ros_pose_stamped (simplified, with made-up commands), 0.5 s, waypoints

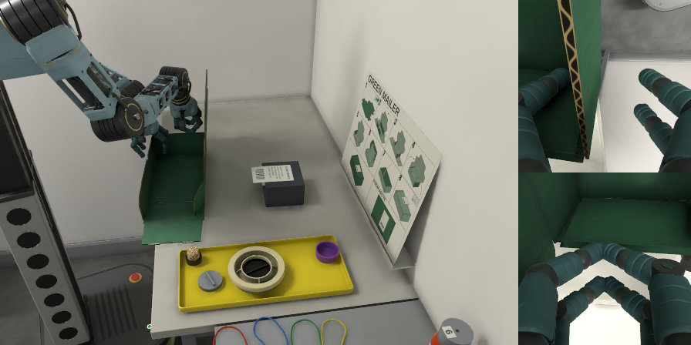R 414 87 879, 23 31 -92, -93 35 -11, 0, tips 18 -5 129, 19 3 128, -19 4 130, -19 -5 130. L 291 122 807, 17 13 -98, -94 32 -12, 57, tips 19 37 131, 19 -37 131, -19 -35 131, -19 37 131. Base. Camera 106 -1173 1615, 32 74 -59, 91 -41 -1
right_pose: {position: {x: 0.4145, y: 0.0872, z: 0.8795}, orientation: {x: -0.567, y: 0.799, z: 0.064, w: 0.187}}
right_gripper: {position: 0.0000}
right_thumb: {thumb_x: 0.0184, thumb_y: -0.0055, thumb_z: 0.1292}
right_index: {index_x: 0.0186, index_y: 0.0035, index_z: 0.1282}
right_middle: {middle_x: -0.0186, middle_y: 0.0044, middle_z: 0.1295}
right_ring: {ring_x: -0.0186, ring_y: -0.0048, ring_z: 0.1298}
left_pose: {position: {x: 0.2912, y: 0.1222, z: 0.8068}, orientation: {x: -0.581, y: 0.807, z: 0.005, w: 0.109}}
left_gripper: {position: 0.0572}
left_thumb: {thumb_x: 0.0186, thumb_y: 0.0369, thumb_z: 0.1311}
left_index: {index_x: 0.0186, index_y: -0.0365, index_z: 0.1308}
left_middle: {middle_x: -0.0186, middle_y: -0.0347, middle_z: 0.1313}
left_ring: {ring_x: -0.0186, ring_y: 0.0369, ring_z: 0.1309}
base: {forward: 0.0000, left: 0.0000, turn_left: 0.000}

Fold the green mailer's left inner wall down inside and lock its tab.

right_pose: {position: {x: 0.3875, y: 0.0570, z: 0.9022}, orientation: {x: -0.567, y: 0.800, z: 0.069, w: 0.186}}
right_gripper: {position: 0.0470}
right_thumb: {thumb_x: 0.0184, thumb_y: -0.0326, thumb_z: 0.1309}
right_index: {index_x: 0.0186, index_y: 0.0340, index_z: 0.1311}
right_middle: {middle_x: -0.0186, middle_y: 0.0341, middle_z: 0.1307}
right_ring: {ring_x: -0.0186, ring_y: -0.0340, ring_z: 0.1308}
left_pose: {position: {x: 0.2789, y: 0.1196, z: 0.8779}, orientation: {x: -0.586, y: 0.808, z: -0.052, w: 0.042}}
left_gripper: {position: 0.0599}
left_thumb: {thumb_x: 0.0186, thumb_y: 0.0371, thumb_z: 0.1311}
left_index: {index_x: 0.0186, index_y: -0.0366, index_z: 0.1308}
left_middle: {middle_x: -0.0186, middle_y: -0.0369, middle_z: 0.1313}
left_ring: {ring_x: -0.0186, ring_y: 0.0366, ring_z: 0.1309}
base: {forward: 0.0000, left: -0.0001, turn_left: 0.001}
